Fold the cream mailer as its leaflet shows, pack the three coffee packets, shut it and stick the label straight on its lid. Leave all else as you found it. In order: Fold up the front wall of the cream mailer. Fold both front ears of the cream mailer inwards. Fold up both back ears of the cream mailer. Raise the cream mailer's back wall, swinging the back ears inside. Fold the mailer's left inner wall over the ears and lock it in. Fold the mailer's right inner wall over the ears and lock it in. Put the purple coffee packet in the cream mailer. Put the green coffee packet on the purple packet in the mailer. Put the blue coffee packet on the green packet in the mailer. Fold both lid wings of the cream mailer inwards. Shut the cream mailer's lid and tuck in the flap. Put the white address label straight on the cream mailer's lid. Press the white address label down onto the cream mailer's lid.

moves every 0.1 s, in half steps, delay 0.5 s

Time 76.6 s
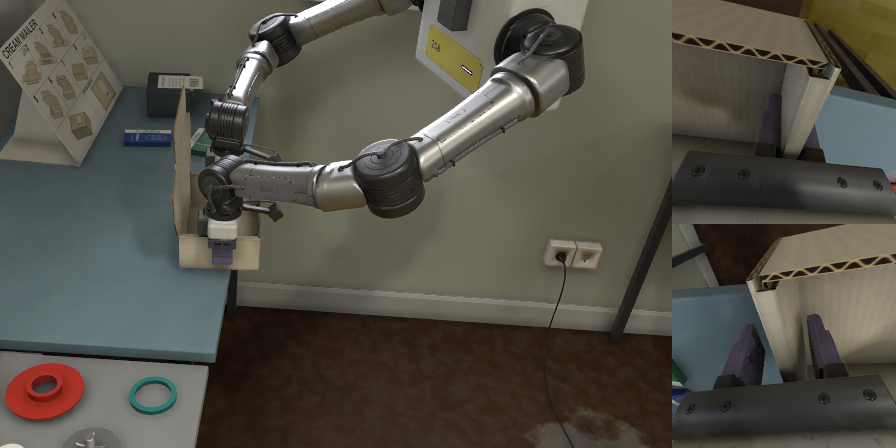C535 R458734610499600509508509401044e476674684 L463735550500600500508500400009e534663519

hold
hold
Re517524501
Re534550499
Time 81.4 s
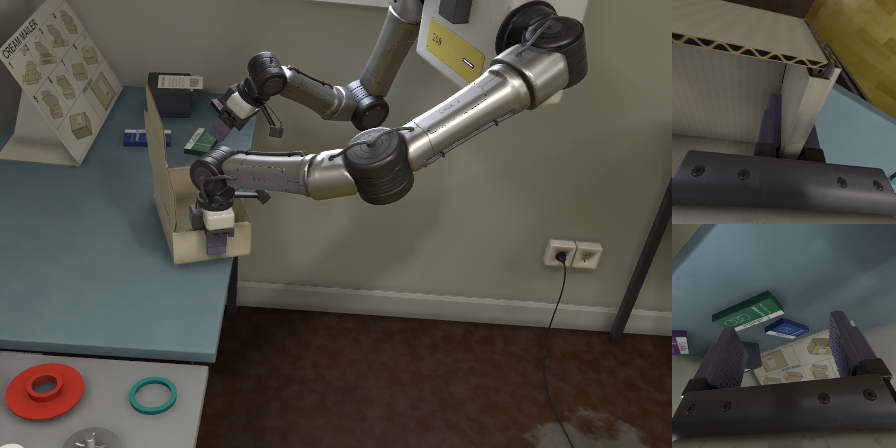C535 R451717648450586511462489408081e533712688 L458735557500600500535500406009e530662528

R494508585493522499500e518498532
R493508586493522499500e518496529 L500498497
R491506588490522500500e516496528
R493506586490522500500 L499498502
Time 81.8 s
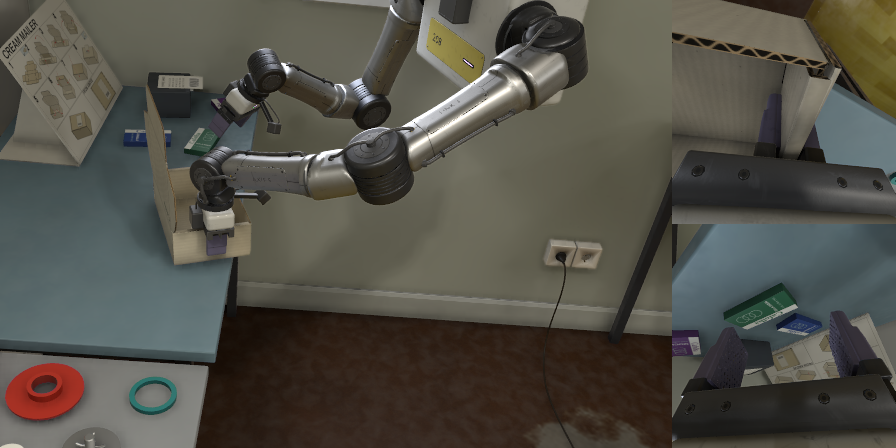C535 R451717656451586512455487412081e535712691 L458735557500600500535500406014e530662528

R493506586493522499500 L500496500
R493508586493524499500 L500488500
R493508586493524499500 L501460498
R493506586491522498500 L501432498500500500510e498462470
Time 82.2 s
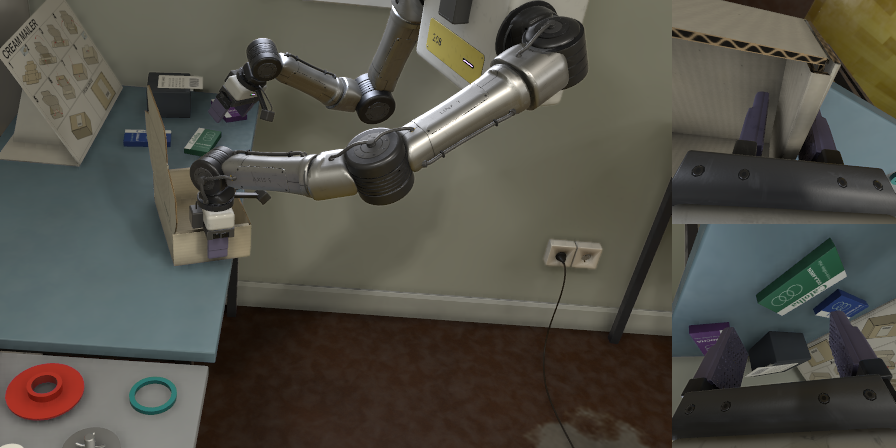C535 R449719675453587515441482421081e538712698 L458735556500600500535500406030e530662527

R492508583491522498500 L502416491
R493512576491520498500 L505416481
R498520554492514491500 L514432457
R502526530491508483500 L521452435
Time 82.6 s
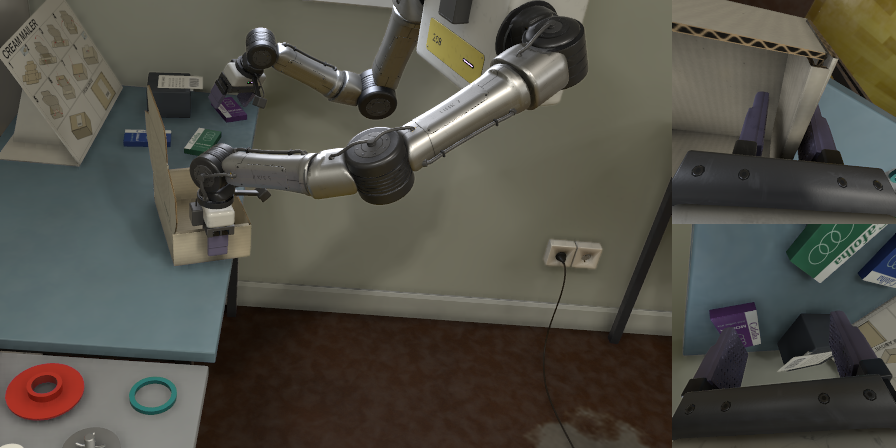C535 R447721694456588517428477434081e541711703 L458733557500600500534500406030e530662527

R503530510491504480500 L522470428
R504528501491502480500 L517478437
R503516500496500486500 L510488465
R502506501
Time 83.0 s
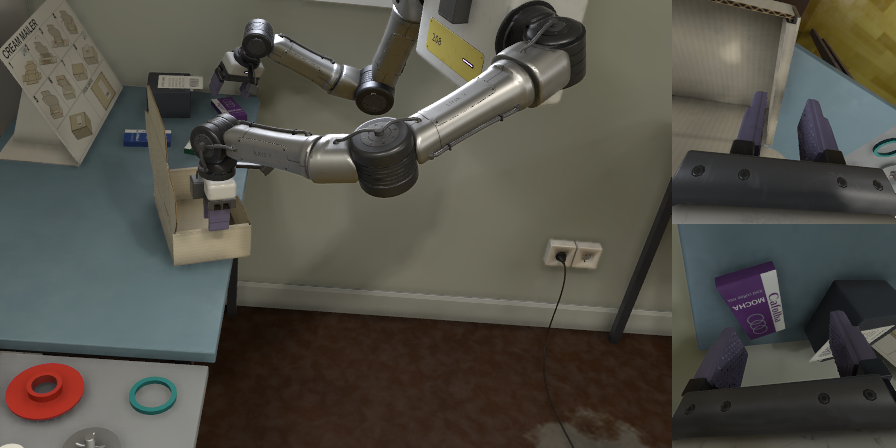C535 R446723712461590517419474448081e541710707 L459715554500600500534500406037e530653519

L502502501
hold
hold
hold
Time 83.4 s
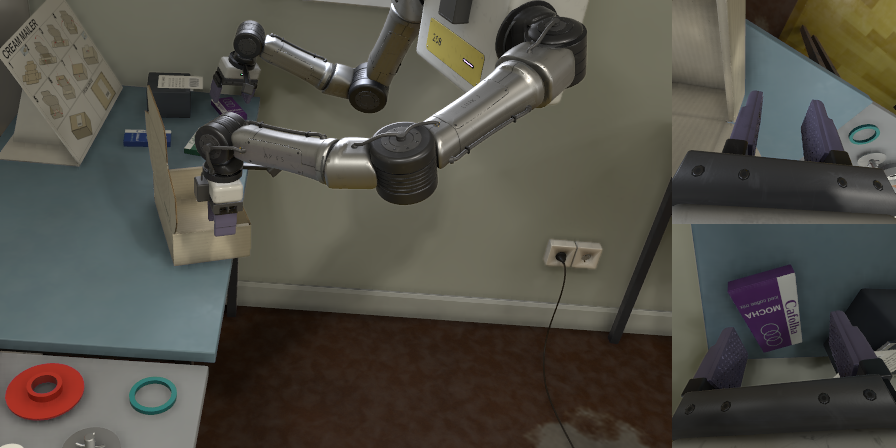C535 R447729714475596511414483452081e537709707 L463709540500600500535500406040e537649509

R500520500493500487500
R502542501486500473500e469490506
R502548501485500468500
R504542501488500470500
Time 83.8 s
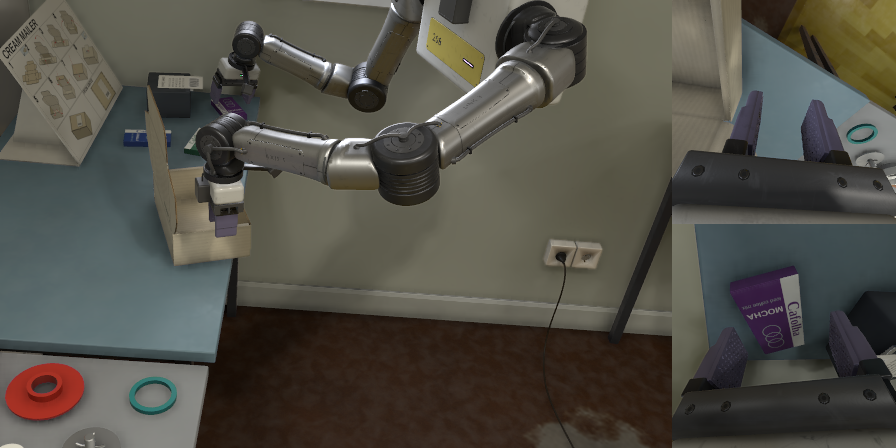C535 R447729714476596511414484451081e536709707 L463709539500600501534500406040e538649508

R504526498492500481500
hold
hold
R502500501500500500497
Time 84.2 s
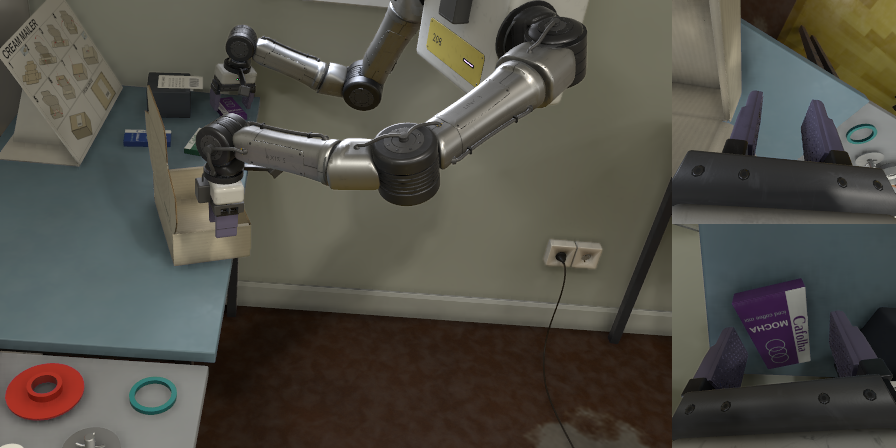C535 R447736714491600503412494452081e531707708 L463709540500600500534500406040e538649508

hold
hold
R500500500500500500496
hold
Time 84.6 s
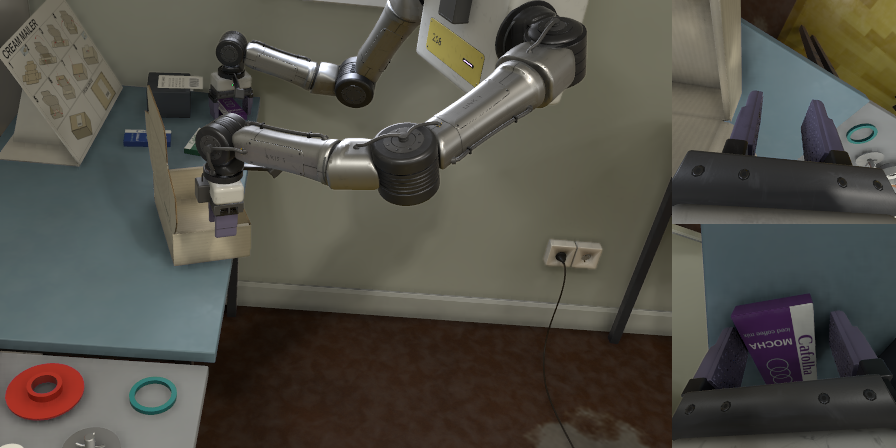C535 R447740714500600500412500452081e528706707 L463709539500600500534500406040e538649508

R500500500500500500497
hold
R500500500500500500497
hold
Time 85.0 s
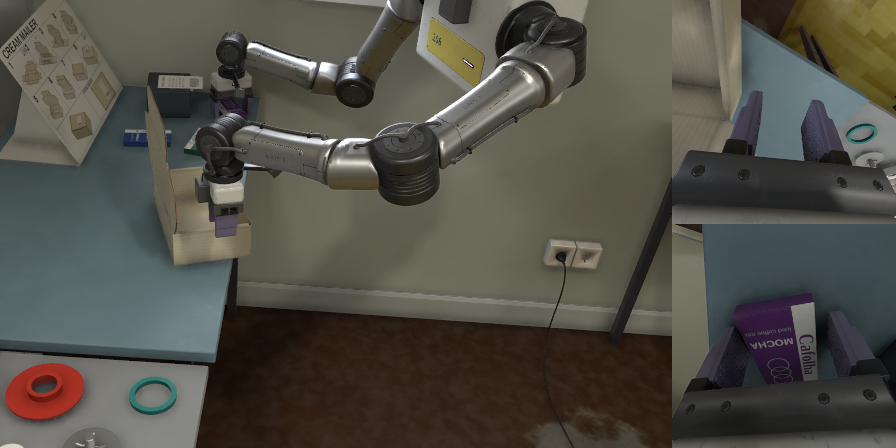C535 R448740714500600500412500452077e528706708 L463709539500600500534500406040e538649508

R500500500500500500497
hold
R500500500500500500497
hold
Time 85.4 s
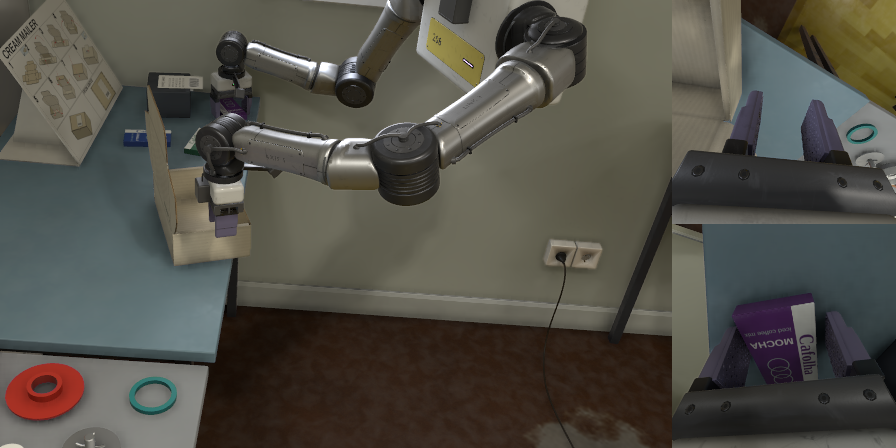C535 R448740714500600500412500452071e528706708 L463709539500600500534500406040e538649508

R500500500500500500497
hold
R500500500500500500497
hold
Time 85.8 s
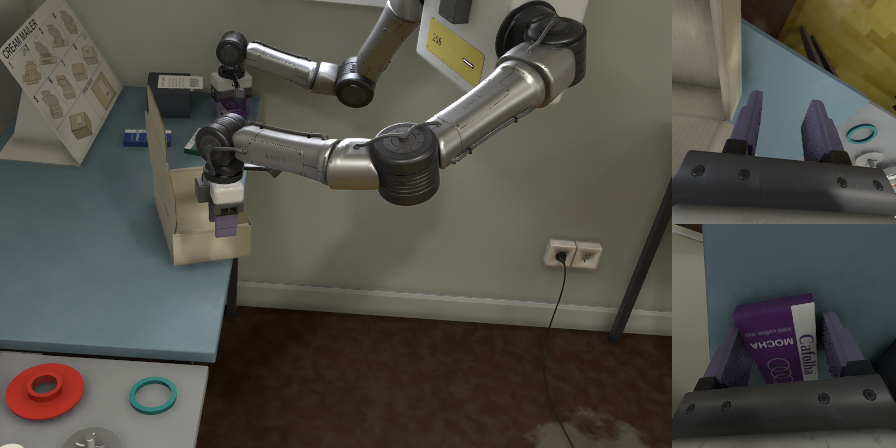C535 R448740714500600500412500452065e528706708 L463709539500600500534500406040e538649508

R500500500500500500497
hold
hold
R500498500500500503500
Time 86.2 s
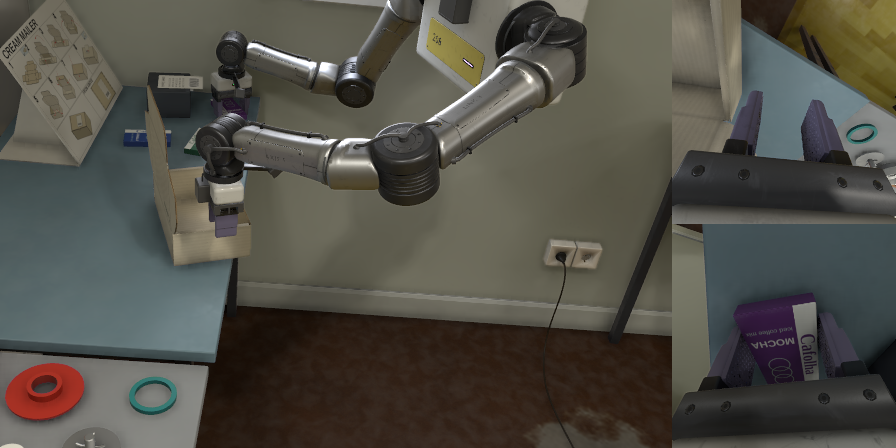C535 R448740714500600500412500452060e528706708 L463709539500600500534500406040e538649508

R497482500506500515500
R494464501513500528500
R493456499515500535500
R492458497515500535500
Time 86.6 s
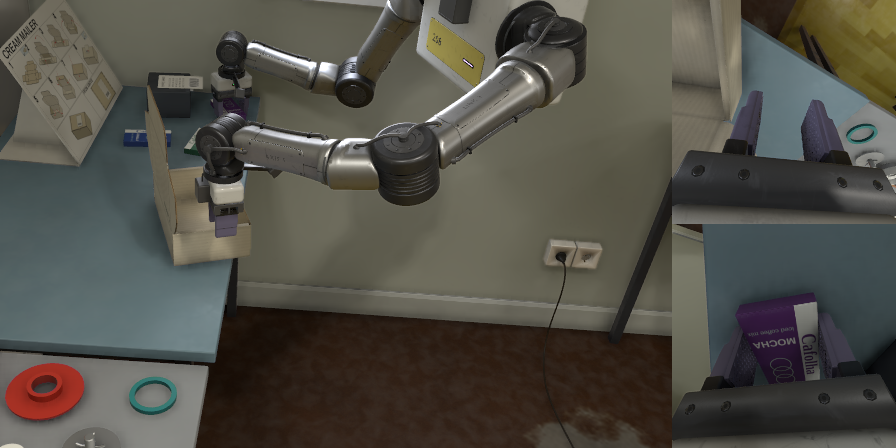C535 R448740714500600500412500452059e528706708 L463709539500600500534500406040e538649508

R492462491515500535500
R492464484514498534500
R496466461509486517500
R497466436506474502500
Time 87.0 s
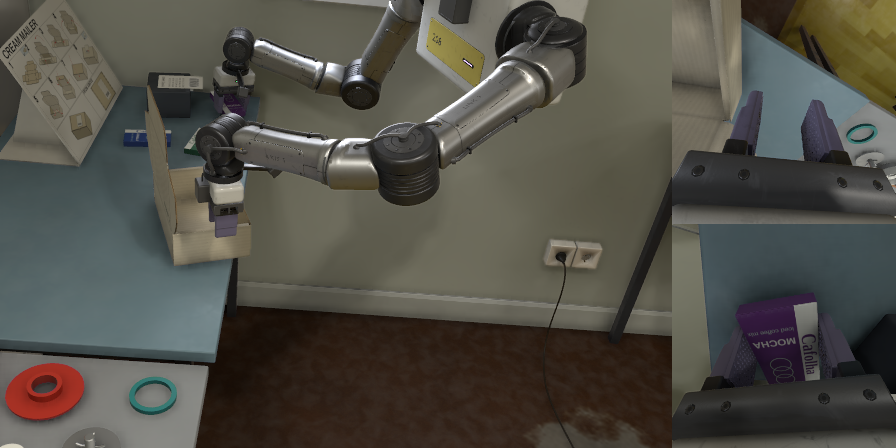C535 R447735714486599506413490452059e532707708 L463709539500600500534500406040e538649508

R495470414505468494500
R495480397503464490500
R499488389503464487500
R499490389503464487500
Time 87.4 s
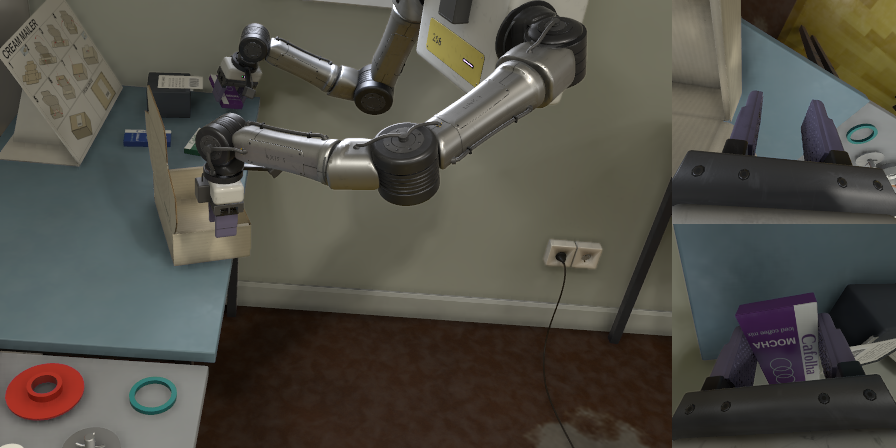C535 R446726711462591515418474449059e540710707 L464709539500600500534500406040e538649508

R498488391504464488500
R498488391504464488500
R499488389503464487500e450492463
R499486389503464487500
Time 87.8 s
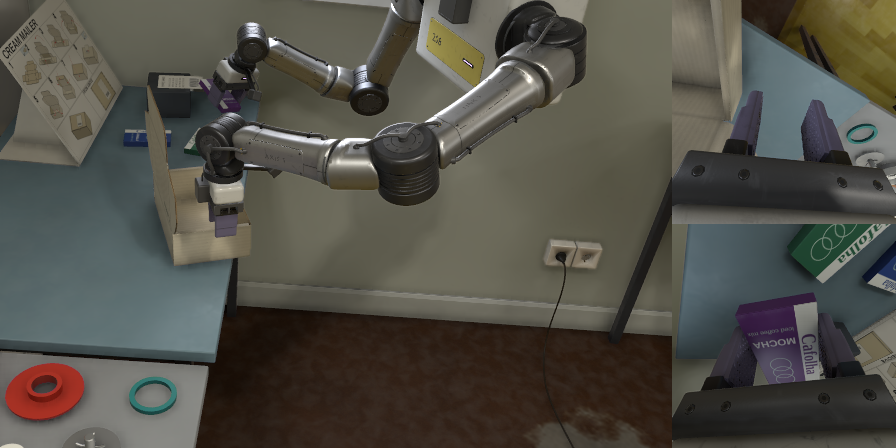C535 R445721691464593509432481429059e536710704 L463709539500600500534500406040e538649508

R498486391504464488500
R499488392504464488500
R500490390503464487500
R500490390502464488500
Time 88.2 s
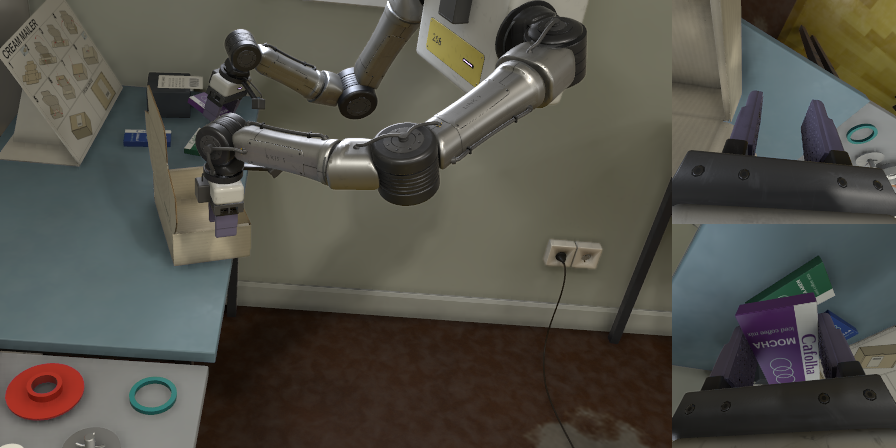C535 R445719667471596504452489413059e527709697 L463709539500600500534500406040e538649508

R498492391502464488500
R498494391504464488500
R499496392504464488500
R500498390502466488500
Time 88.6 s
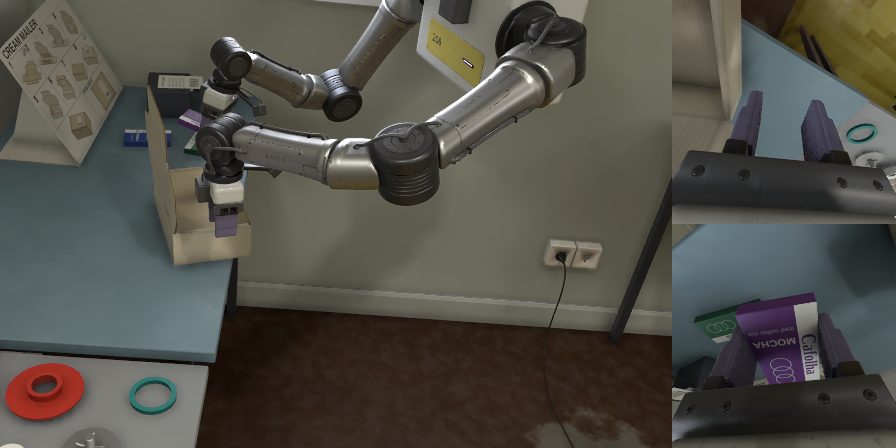C535 R444716643480598500477495403059e516707686 L463709539500600500534500406040e538649508

R499500392502466488500
R498502396503466490500
R500516420503474492500
R501528447502482494500
